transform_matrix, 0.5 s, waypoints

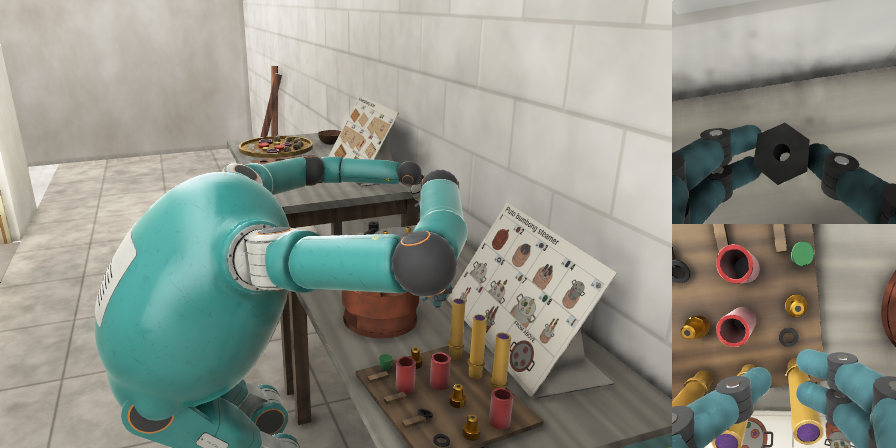R 417 -242 188, 0 2 -100, -1 100 2, 16, tips 0 -17 145, 12 16 147, -12 16 146. L 746 305 84, 57 -3 -82, -19 -98 -10, 27, tips 0 22 146, 12 -22 147, -12 -22 146. Base. Camera -86 -1190 769, 28 89 -37, 95 -30 -2
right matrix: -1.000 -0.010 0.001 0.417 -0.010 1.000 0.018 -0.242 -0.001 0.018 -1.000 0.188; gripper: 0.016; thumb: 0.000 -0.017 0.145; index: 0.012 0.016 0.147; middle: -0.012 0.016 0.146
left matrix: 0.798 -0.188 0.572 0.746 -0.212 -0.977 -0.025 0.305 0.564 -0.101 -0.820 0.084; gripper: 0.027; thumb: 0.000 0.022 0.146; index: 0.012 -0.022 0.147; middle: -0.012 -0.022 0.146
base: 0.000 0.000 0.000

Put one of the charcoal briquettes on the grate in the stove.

right matrix: -1.000 -0.010 0.001 0.417 -0.010 1.000 0.017 -0.242 -0.001 0.017 -1.000 0.188; index: 0.012 0.017 0.146; middle: -0.012 0.015 0.146
left matrix: 0.814 -0.093 0.573 0.627 -0.135 -0.990 0.031 0.186 0.564 -0.103 -0.819 0.167; gripper: 0.012; thumb: 0.000 0.013 0.143; index: 0.012 -0.014 0.145; middle: -0.012 -0.015 0.145
